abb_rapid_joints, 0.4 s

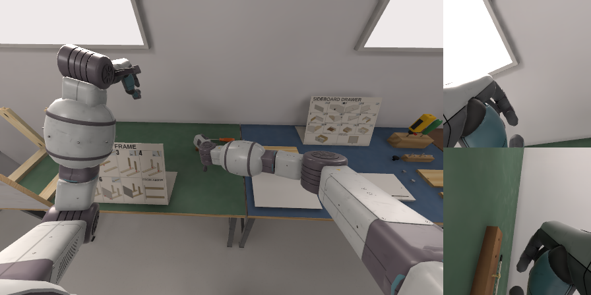R joints 70 15 -94 78 -12 -52 31, 826 105 868, 75 -37 -55, 51 85 12, 15, tips 24 31 133, 26 78 135, 8 54 92. L joints 44 30 -2 120 14 -92 32, 720 360 1243, 43 0 -90, -85 -34 -40, 8, tips 24 -37 133, 26 -75 135, 9 -54 93. Torso joints 556. Base. Head 2 46. Camera 126 3 1537, 69 3 -72, 4 -100 0
T_ROB_R: MoveAbsJ [70.2,14.6,-93.8,78.0,-11.7,-51.8,31.1], vmax, fine, tool0;
T_ROB_R: g_MoveTo 14.8;
T_ROB_R: Set_thumb [23.7,30.7,133.4];
T_ROB_R: Set_index [26.2,77.7,135.3];
T_ROB_R: Set_middle [8.1,54.1,92.5];
T_ROB_L: MoveAbsJ [43.5,30.1,-2.3,120.1,14.3,-92.1,32.5], vmax, fine, tool0;
T_ROB_L: g_MoveTo 7.9;
T_ROB_L: Set_thumb [23.9,-36.6,133.5];
T_ROB_L: Set_index [26.5,-75.4,135.4];
T_ROB_L: Set_middle [8.6,-54.4,93.0];
Set_torso [555.6];
Set_base [0.0,0.0,0.0];
Set_head [2.1,45.9];

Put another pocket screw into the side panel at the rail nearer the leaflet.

T_ROB_R: MoveAbsJ [70.1,14.6,-93.8,78.0,-11.9,-51.6,31.2], vmax, fine, tool0;
T_ROB_R: g_MoveTo 9.2;
T_ROB_R: Set_thumb [23.9,34.4,132.8];
T_ROB_R: Set_index [26.0,75.2,135.3];
T_ROB_R: Set_middle [8.0,54.2,92.6];
T_ROB_L: g_MoveTo 4.6;
T_ROB_L: Set_thumb [24.2,-39.6,133.4];
T_ROB_L: Set_index [26.5,-75.0,135.2];
T_ROB_L: Set_middle [8.1,-54.5,93.4];
Set_base [0.0,-0.1,0.0];
